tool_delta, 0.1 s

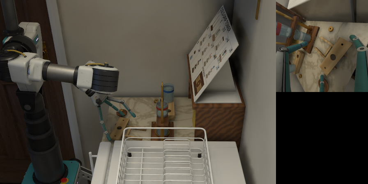R -111 1066 1366, 67 72 -20, -69 69 20, 175, tips 0 -65 200, 97 56 193, -97 56 193. Base. Camera 1134, -2 55 84, 100 4 0

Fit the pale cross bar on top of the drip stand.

R500500517500500500500t500505499i500500500m501500500 B500500500
